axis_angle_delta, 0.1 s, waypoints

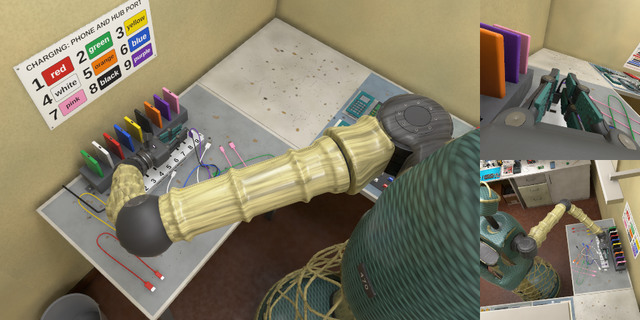R 483 -650 94, -77 -63 -10, -64 77 0, 15. Camera 506 107 1117, -17 -51 -84, -98 20 7

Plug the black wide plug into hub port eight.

position: -0.1 -0.2 -0.8; rotation: 0.28 -0.54 0.80 0.3; gripper: 0.5
